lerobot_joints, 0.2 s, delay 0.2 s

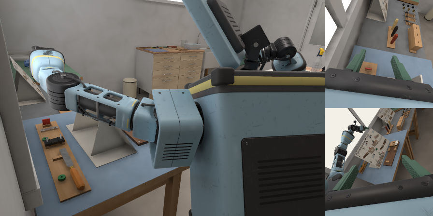R joints 103 38 -24 136 -91 78 52, 368 -72 418, 40 84 -37, 78 -52 -34, 110. L joints 134 66 -99 48 -96 51 7, 640 734 266, 70 31 -64, 41 -91 0, 64. Torso joints 408. Base. Camera -437 386 567, 90 -21 -39, -20 -98 7
{"right_j1.pos": 103.0, "right_j2.pos": 37.6, "right_j3.pos": -24.1, "right_j4.pos": 136.1, "right_j5.pos": -90.6, "right_j6.pos": 78.2, "right_j7.pos": 52.3, "right_grip.pos": 100, "left_j1.pos": 134.3, "left_j2.pos": 66.2, "left_j3.pos": -98.6, "left_j4.pos": 48.2, "left_j5.pos": -95.5, "left_j6.pos": 50.9, "left_j7.pos": 7.2, "left_grip.pos": 59, "t1.pos": 407.8, "forward.pos": 0.0, "left.pos": 0.0, "turn_left.pos": 0.0}

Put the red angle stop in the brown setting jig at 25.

{"right_j1.pos": 102.6, "right_j2.pos": 37.6, "right_j3.pos": -24.1, "right_j4.pos": 136.2, "right_j5.pos": -90.8, "right_j6.pos": 78.0, "right_j7.pos": 52.2, "right_grip.pos": 100, "left_j1.pos": 124.5, "left_j2.pos": 68.9, "left_j3.pos": -103.2, "left_j4.pos": 50.9, "left_j5.pos": -91.3, "left_j6.pos": 37.9, "left_j7.pos": 9.4, "left_grip.pos": 59, "t1.pos": 408.9, "forward.pos": 0.0, "left.pos": -0.1, "turn_left.pos": 0.0}
